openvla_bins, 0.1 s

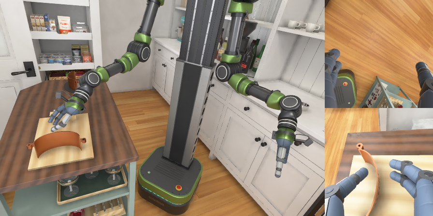R -448 68 797, -72 69 0, -46 -49 74, 37, tips 0 -27 145, 12 26 147, -12 26 147. L 457 225 746, -5 98 19, -58 12 -80, 126, tips 0 75 145, 12 -74 147, -12 -74 147. Base. Camera 629, 10 -86 -50

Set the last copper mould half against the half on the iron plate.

128 128 128 128 128 128 74 128 128 128 128 128 128 128 128 128 128 128 128 128 128 128 255 128 128 128 128 128 128 128 128 128 128 128 128
